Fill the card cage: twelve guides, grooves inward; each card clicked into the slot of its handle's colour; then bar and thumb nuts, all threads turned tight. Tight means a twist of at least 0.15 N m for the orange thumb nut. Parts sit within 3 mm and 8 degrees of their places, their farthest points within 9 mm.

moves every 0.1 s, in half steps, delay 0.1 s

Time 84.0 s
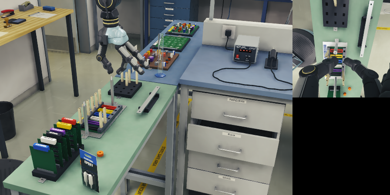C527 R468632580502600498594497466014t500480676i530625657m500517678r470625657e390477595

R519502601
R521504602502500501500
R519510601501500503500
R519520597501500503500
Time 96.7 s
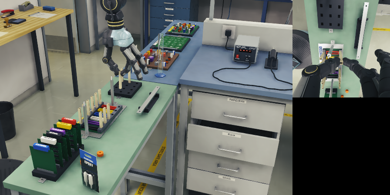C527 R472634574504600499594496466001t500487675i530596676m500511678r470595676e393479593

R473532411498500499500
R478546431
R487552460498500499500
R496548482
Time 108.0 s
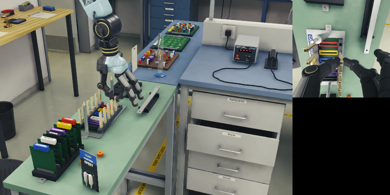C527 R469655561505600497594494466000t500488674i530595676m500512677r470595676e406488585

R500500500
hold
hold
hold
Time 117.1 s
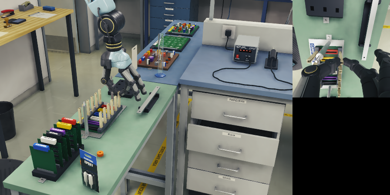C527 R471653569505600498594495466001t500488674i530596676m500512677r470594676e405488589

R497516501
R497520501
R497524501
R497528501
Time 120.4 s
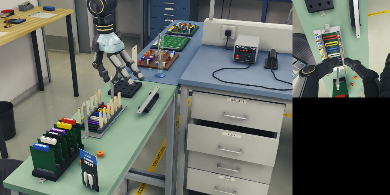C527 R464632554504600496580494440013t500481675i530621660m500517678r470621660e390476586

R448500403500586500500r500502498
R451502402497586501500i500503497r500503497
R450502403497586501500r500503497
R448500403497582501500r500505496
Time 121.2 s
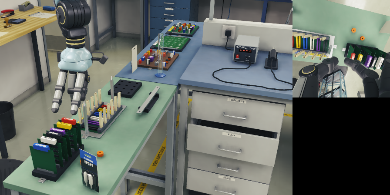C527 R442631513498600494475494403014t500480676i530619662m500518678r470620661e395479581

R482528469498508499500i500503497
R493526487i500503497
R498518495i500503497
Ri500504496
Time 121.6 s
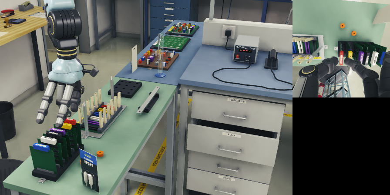C527 R438637504497600494466493406014t500480676i530617664m500518678r470624657e399482576

R501502503
Ri500506495
hold
hold
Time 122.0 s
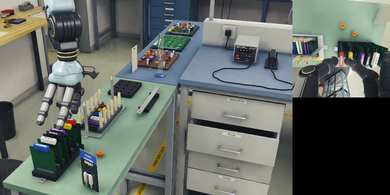C527 R438638504497600494466493406014t500480676i530616665m500518678r470625657e400482575

R490506502i500505496
R482512504499500502500i500505496
R485518504i500505496
R495520502i500505496
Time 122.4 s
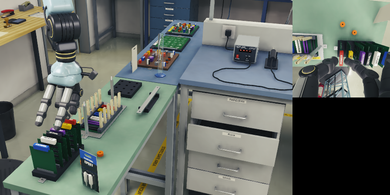C527 R436639505497600493466493406014t500480676i530620661m500518678r470625657e400482575

R505518498
R513512496
R518510496
R516510495i500502498
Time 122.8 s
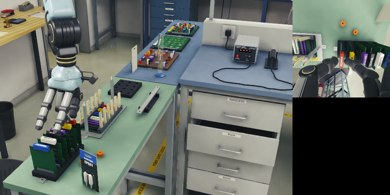C527 R437643504496600493467493406014t500480676i530623658m500518678r470625657e403485574

R511508492
R506506492t500501500i500502498m500499500
R503504495t500505500m500496500
R501504498
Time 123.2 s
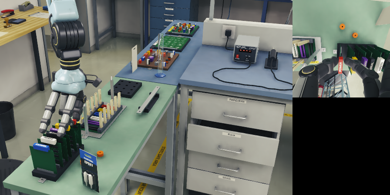C527 R439644503496600493466493406014t500480676i530623659m500518678r470625657e405487573

Rm500495500
Rt500504498i500502498m500492497r500499501
Rt500515493i500499501m500475488r500496504
Rt500526486i500495504m500461476r500493506
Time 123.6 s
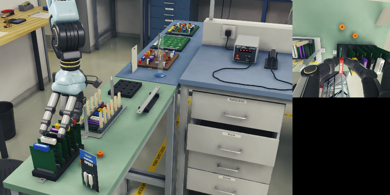C527 R439645503496600493466493406008t500484676i530622659m500515678r470625657e405487573

Rt500529484i500492506m500457472r500491507
R500498500t500529484i500491507r500490507
R500486500i500492506r500493505
R500470500t500528485i500492505
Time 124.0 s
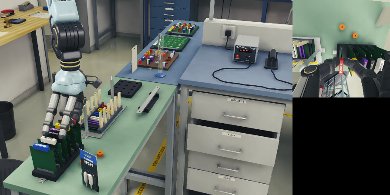C527 R439645503496600493466493406004t500485675i530615665m500513677r470612668e405487573

R499444502i500494504r500501499
R499422502i500495503
R500404500i500494503r500503498
R500400500e445460533
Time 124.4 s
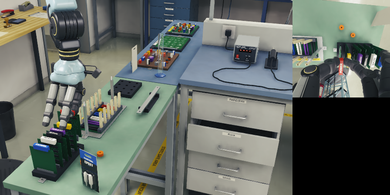C527 R439634503497600493466493406004t500485675i530607671m500513677r470604673e399482576

R504408506
R510422521i500495502r500503498
R519442547i500495502
R528460574i500495502
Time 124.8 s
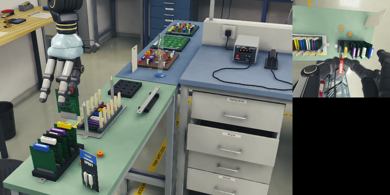C527 R440615505497600493466493406004t500485675i530600674m500513677r470605672e387474582

R535478591
R537490597
R539500597
R539502600
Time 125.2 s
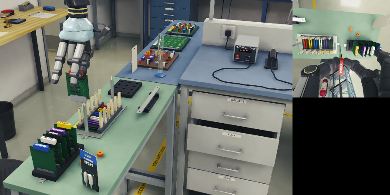C527 R447609522497600493466492406004t500485675i530596675m500513677r470605672e381471592

R538500599
R536500598502500501500
R536504598
R539510597
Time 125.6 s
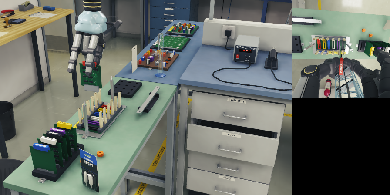C527 R455609543496600493466492406004t500485675i530596675m500513677r470605672e380472602

R538520595503500499500
R534530589
R527544572
R520554550
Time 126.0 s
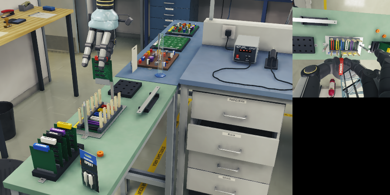C527 R463613563496600494466493406004t500485675i530596675m500513677r470605672e382476611

R511554528
R504546511
R499532502
R500518500
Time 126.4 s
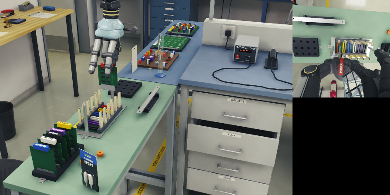C527 R466624571496600494466493406004t500485675i530596676m500513677r470605672e388481615

R501506498
hold
hold
hold
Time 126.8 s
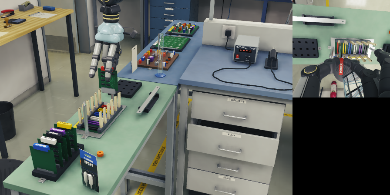C527 R466627570496600494466493406004t500485675i530596676m500513677r470605672e389482615

R500506500
R502514501502498501500
R502520501
R500524500
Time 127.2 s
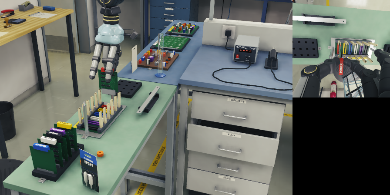C527 R466628571496600495467494406004t500485675i530596676m500513677r470605672e390483615

R497532501
R500540500
R501544498
R500544500t500526487i500498501m500460475
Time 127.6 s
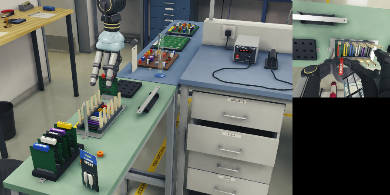C527 R466636570496600495467494406004t500486675i530596676m500513677r470605672e395486615

R500534500t500522489m500465480
R498526499t500515493i500499501m500474487
R499518502t500505498i500501500m500491497r500501500
R500512500t500499500i500501499m500499500
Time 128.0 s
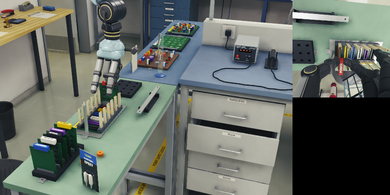C527 R466643571496600495467494406005t500485675i530595676m500513677r470605672e399490615

Rm500501500
Rr500500501
Rt500500499m500500499r500498502
Rt500499499i500503499m500501499r500499501
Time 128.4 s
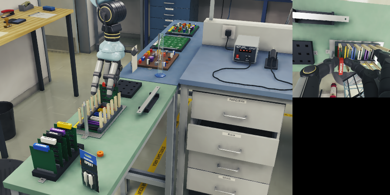C527 R466644571496600495467494406009t500483675i530595675m500516678r470605672e400490615

R500498500r500501499
R500486500498500499500t500499500r500502499
R498472499496500498500
R496470491
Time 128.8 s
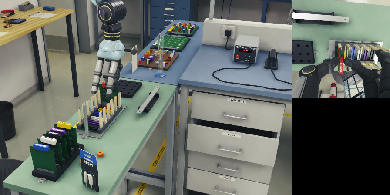C527 R466642570496600494467493406011t500482674i530598674m500516677r470603674e399490615

R493478483i500507496r500508495
R492494476t500499501i500515491m500501501
R493506479t500498501i500520488r500513491
R497516487i500518488m500501501r500509494
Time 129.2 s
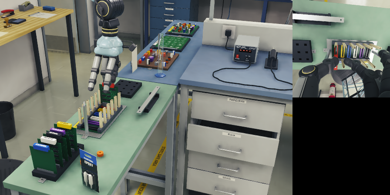C527 R464639567497600493467493406012t500481675i530608669m500517677r470609670e397487614

R500522496i500511491r500513489
R498522499t500497502
Rt500494503i500505496
Rt500494504i500505496
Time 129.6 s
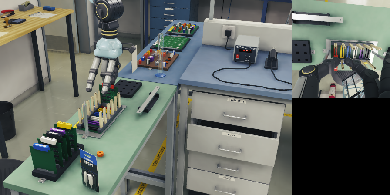C527 R464640566497600494467494406011t500484673i530618663m500518678r470621660e398488613

Rt500493504
R499516497i500503497
R498504499t500492505i500500499
R497488496e491500518
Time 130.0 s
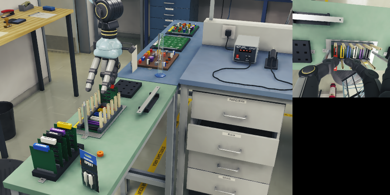C527 R464640566497600495467494406012t500482674i530623659m500518678r470623658e398487612

R492468485t500493504e480488508
R483452467t500498501i500501499
R469458437t500503498i500502499r500501499
R457476416
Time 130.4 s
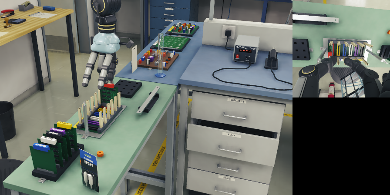C527 R462633561497600494467493406018t500476678i530623658m500518678r470623658e394484612

R452492404t500503498
R451496402
R451498402r500501500
R452500404
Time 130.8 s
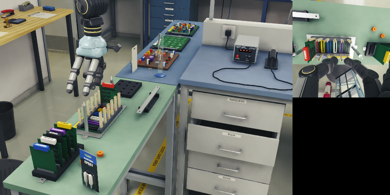C527 R451631541497600494467493406015t500479676i530624657m500518678r470624657e392480601

R453500403
R451500402
R450500403
R452500404
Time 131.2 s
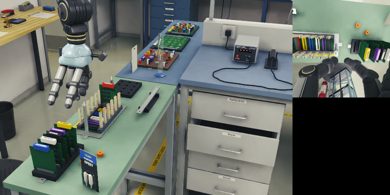C527 R441631520497600494467493406015t500480676i530624657m500518678r470625657e392478589

R453506407
R458512414
R469522437
R482528464
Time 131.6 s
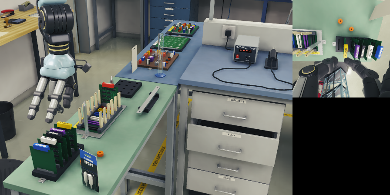C527 R431632501497600494467493406015t500480676i530624657m500518678r470625657e394478576

R492526485
R498518495
hold
R499504502
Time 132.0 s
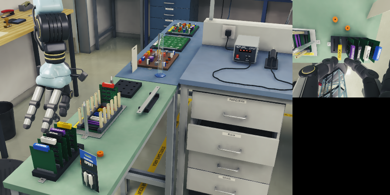C527 R430637498497600494467493406015t500480676i530624657m500518678r470625657e397480571

hold
hold
R504506502
R508514502498502499500
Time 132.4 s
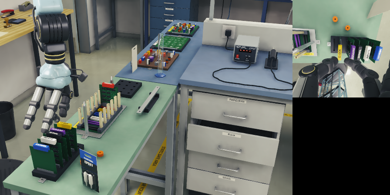C527 R430638498497600494467493406015t500480676i530624657m500518678r470625657e397481571

R512522499
R513524497
R510524498
R507522499t500502500m500498500
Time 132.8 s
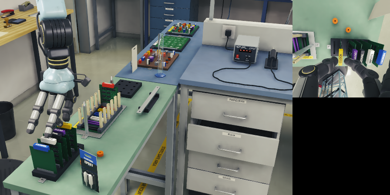C527 R432642498497600493466492406015t500480676i530624657m500518678r470625657e401483570

R503514499t500505500m500495500
R501506498t500505500
Rt500505500m500495500
Rt500505498m500491497
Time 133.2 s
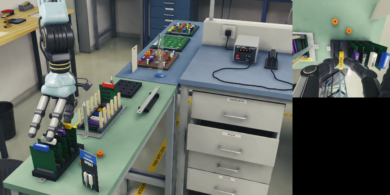C527 R433645498497600493466492406009t500483676i530624657m500515678r470625657e403485569

Rt500516492i500496504m500474487r500496503
Rt500527485i500493506m500459474r500493506
R500498500t500529484i500493506m500456471r500493506
R499484502t500529484i500492506m500456471r500492506
R499466502i500492506r500492506
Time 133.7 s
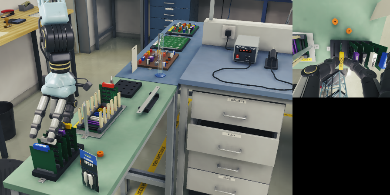C527 R433645498497600493466492406004t500485675i530619662m500513677r470619662e403485569

R500438500i500492506r500492506
R500416500i500492505r500492505
R503406504i500493505r500492505
R505408512i500495503r500493504
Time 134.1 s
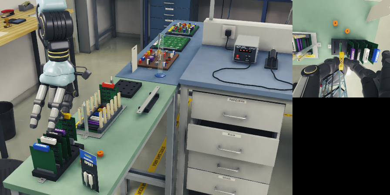C527 R433633498497600493466492406004t500485675i530610669m500513677r470610669e396479573

R513420529i500495503r500492504
R519434547502500501500i500499500
R527450572i500499501r500494503
R533460586i500498501r500494503
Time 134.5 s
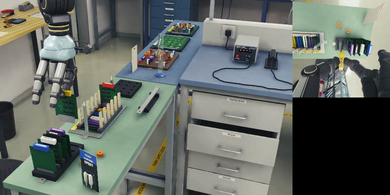C527 R435616504498600493466493406004t500485675i530603673m500513677r470600674e384472581

R537472597502500501500
R539482602503500499500i500501499
R540492603i500500499
R540496603503500499500i500499500
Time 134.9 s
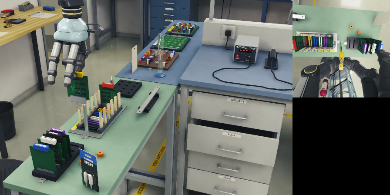C527 R443609523498600494466493406004t500485675i530602674m500513677r470595676e377469590

R540502603504500500500i500496502
R539508602i500495502
R538516599503498499500e507512544
R537526597e515518546
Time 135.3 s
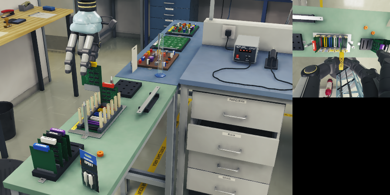C527 R451609545498600495466495406004t500485675i530599674m500513677r470595676e376470599

R531542580503500499500i500497501e525522539
R523554561
R513556533
R504550513
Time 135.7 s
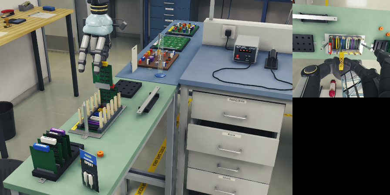C527 R458618563498600496466495406004t500485675i530595676m500513677r470595677e381475608

R499536502
R500520500
R498508499
hold
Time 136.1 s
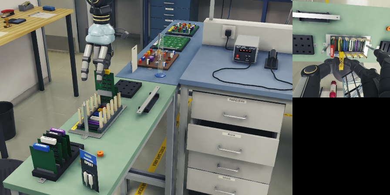C527 R459626564498600496466496406004t500485675i530595676m500513677r470595677e386478609

hold
hold
R502506501
R502514501498500499500
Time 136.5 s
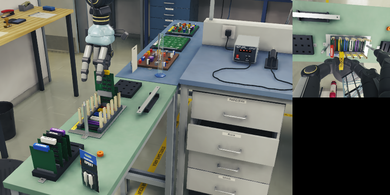C527 R458626564498600496466496406004t500485675i530595676m500513677r470595677e386478609

R500520500
R499524502
R500532500
R500540500
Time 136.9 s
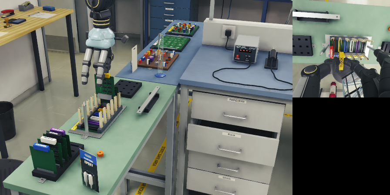C527 R459630565498600496466495406004t500485675i530595676m500513677r470595677e388480610

R500544500
R500542500500502500500t500526487m500458474
R498534499t500521490i500499501m500465480r500498500
R500526500500500500500t500514494m500475488r500499500
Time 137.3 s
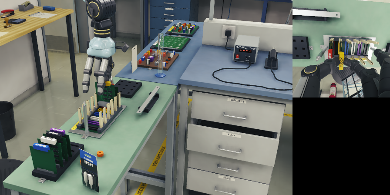C527 R459639564498600496466495406004t500485675i530595676m500513677r470595677e395484610

R500516500t500505498i500499500m500491497
R500510500t500500499i500500499m500499500r500502500
Rt500499500i500501499m500500499
R499506502m500499499
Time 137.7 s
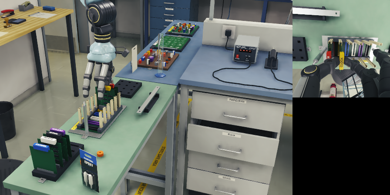C527 R459643564498600496466495406006t500485675i530593676m500515678r470594677e397486610

Rt500498500m500499499
Rt500496500m500500499
R501502503t500495501
R501490503497500501500t500494501
R501476503495500502500
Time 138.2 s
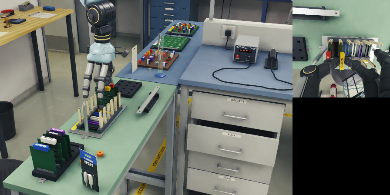C527 R459643564498600496466495406009t500485674i530595676m500517678r470595677e397486609

R496472494t500494502m500499500
R493478483t500498501i500507497m500500501r500507496
R493492474t500500501i500518490m500501501r500515491
R493504479i500518490r500521487
